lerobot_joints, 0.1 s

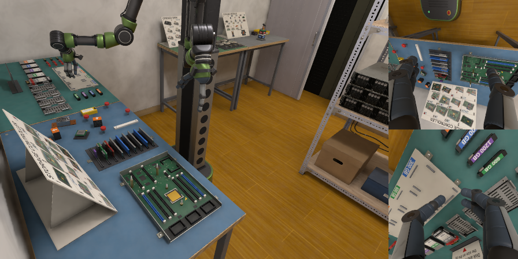R joints 17 17 76 -40 -107 -74, 501 -424 107, -2 -3 -100, 64 77 -3, 29, tips 0 -24 145, 12 22 146, -12 22 146. L joints 57 -14 142 -5 -101 -146, 257 430 272, 18 -25 -95, 4 97 -25, 126, tips 0 75 145, 12 -74 147, -12 -74 147. Torso joints 794. Base. Camera 791 1103 702, -53 -63 -57, -79 61 7
{"right_j1.pos": 16.8, "right_j2.pos": 17.1, "right_j3.pos": 75.8, "right_j4.pos": -40.1, "right_j5.pos": -107.3, "right_j6.pos": -74.2, "right_grip.pos": 23, "right_thumb_x.pos": 0.0, "right_thumb_y.pos": -23.7, "right_thumb_z.pos": 145.5, "right_index_x.pos": 11.5, "right_index_y.pos": 22.4, "right_index_z.pos": 146.1, "right_middle_x.pos": -11.5, "right_middle_y.pos": 22.4, "right_middle_z.pos": 146.1, "left_j1.pos": 56.5, "left_j2.pos": -14.5, "left_j3.pos": 141.8, "left_j4.pos": -5.5, "left_j5.pos": -100.6, "left_j6.pos": -146.2, "left_grip.pos": 100, "left_thumb_x.pos": 0.0, "left_thumb_y.pos": 75.2, "left_thumb_z.pos": 145.4, "left_index_x.pos": 11.5, "left_index_y.pos": -74.1, "left_index_z.pos": 146.5, "left_middle_x.pos": -11.5, "left_middle_y.pos": -74.1, "left_middle_z.pos": 146.5, "t1.pos": 794.2, "forward.pos": 0.0, "left.pos": 0.0, "turn_left.pos": 0.0}

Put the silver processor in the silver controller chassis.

{"right_j1.pos": 16.8, "right_j2.pos": 17.1, "right_j3.pos": 75.9, "right_j4.pos": -40.1, "right_j5.pos": -107.3, "right_j6.pos": -74.2, "right_grip.pos": 23, "right_thumb_x.pos": 0.0, "right_thumb_y.pos": -24.1, "right_thumb_z.pos": 145.1, "right_index_x.pos": 11.5, "right_index_y.pos": 22.7, "right_index_z.pos": 146.2, "right_middle_x.pos": -11.5, "right_middle_y.pos": 22.7, "right_middle_z.pos": 146.2, "left_j1.pos": 56.6, "left_j2.pos": -14.4, "left_j3.pos": 141.8, "left_j4.pos": -5.4, "left_j5.pos": -100.6, "left_j6.pos": -146.3, "left_grip.pos": 100, "left_thumb_x.pos": 0.0, "left_thumb_y.pos": 75.2, "left_thumb_z.pos": 145.4, "left_index_x.pos": 11.5, "left_index_y.pos": -74.1, "left_index_z.pos": 146.5, "left_middle_x.pos": -11.5, "left_middle_y.pos": -74.1, "left_middle_z.pos": 146.5, "t1.pos": 794.2, "forward.pos": 11.4, "left.pos": 50.5, "turn_left.pos": 0.8}
